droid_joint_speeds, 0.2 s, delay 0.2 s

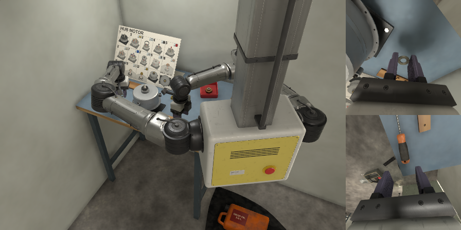R joints 91 -12 -93 95 91 -87 -126, 333 195 948, 0 0 -100, 80 -60 0, 52. L joints 92 53 -108 64 99 -75 4, 609 491 884, 0 0 -100, 9 100 0, 25. Torso joints 276. Base. Camera -666 279 1922, 72 -3 -69, -9 -100 -4

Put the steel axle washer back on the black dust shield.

[-0.02, 0.00, -0.02, 0.00, -0.02, 0.01, 0.00, 0.45, 0.33, 0.03, 0.00, 0.58, 0.01, -0.23, 0.53, 1.00, 0.011, 0.000, 0.000, 0.00]
